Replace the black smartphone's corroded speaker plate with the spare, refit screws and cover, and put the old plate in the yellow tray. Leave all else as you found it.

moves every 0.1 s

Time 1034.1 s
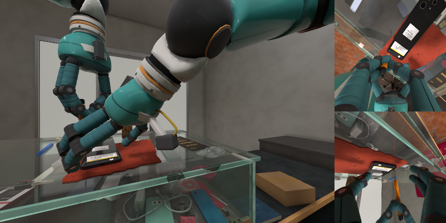C500 R471516299436569533455500411085t500449645i512551647m488551647e574445304 L461499306500600500539500592000t500503643i512494645m488495645e414446248 E478500

L499500500500448501500
L498500500500448500500e502488496
L499500500501447500500
L499500499501447501500
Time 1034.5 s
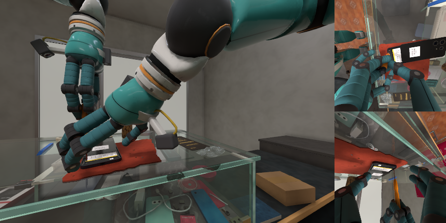C500 R471516299436569533455500411085t500449645i512551647m488551647e574445304 L461499306500600500463500593000t500503644i512494645m488495645e415441246 E478500

L499499499500447501500
L499500499500448500500
L499500499500448500500
L499500499500452500500
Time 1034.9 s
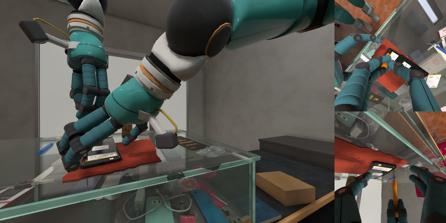C500 R471515299436569533455500411085t500449645i512551647m488551647e574445304 L460499305500600500408500539000t500503644i512494645m488495645e416437244 E478500

L500501500500469500500
L500501500500489500500
L500501500
hold
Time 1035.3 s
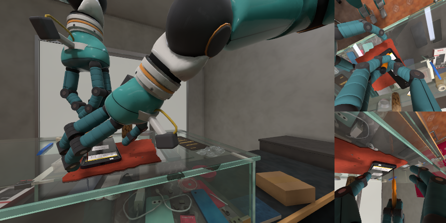C500 R471515299436569533455500411085t500449645i512551647m488551647e574445304 L460499305500600500401500512000t500503643i512494645m488495645e417435244 E478500

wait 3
L500501500
L499502499
hold
hold
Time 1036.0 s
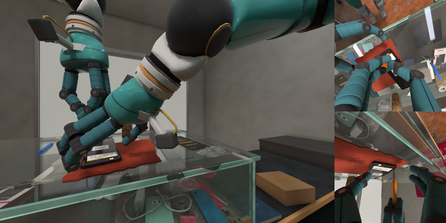C500 R471515299436569533455500411085t500449645i512551647m488551647e574445304 L460500305500600500401500512000t500503644i512494645m488495645e416436244 E478500

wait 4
L501500500
hold
hold
hold
L500501500
hold
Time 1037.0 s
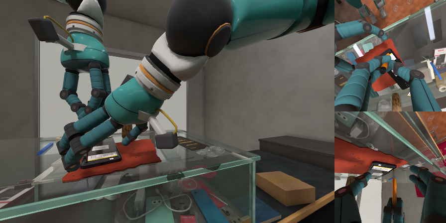C500 R471515299436569533455500411085t500449645i512551647m488551647e574445304 L460500305500600500401500512000t500503643i512494645m488495645e416436244 E478500

L500501500
L500501500
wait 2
L500501501500521500500
L500502502500543500500
L500502502500552500500
